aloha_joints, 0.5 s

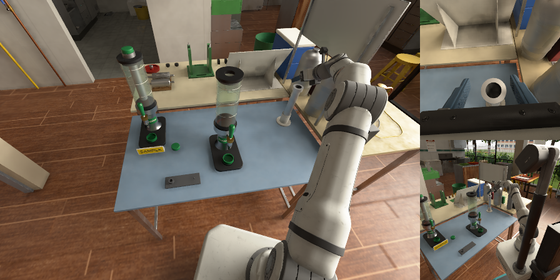R joints 11 55 51 42 41 120, 911 -66 1061, 66 32 -68, 43 -91 -1, 70. Torso joints 516. Base. Camera -1 170 1544, 62 17 -76, 26 -96 0
[0.191, 0.966, 0.894, 0.729, 0.710, 2.089, 0.64, 0.516, 0.000, 0.000, 0.000]

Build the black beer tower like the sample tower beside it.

[0.194, 1.001, 0.871, 0.743, 0.699, 2.070, 0.64, 0.516, 0.000, 0.000, 0.000]
